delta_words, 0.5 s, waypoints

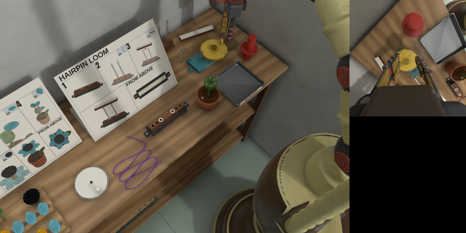R 227 1003 954, 1 100 -1, 9 -1 -100, 46. Base. Camera 1145, 1 87 49, 100 -1 0

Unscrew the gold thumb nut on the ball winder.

R left 44 down 33 away 6 cw 52 tipright 1 B500500500
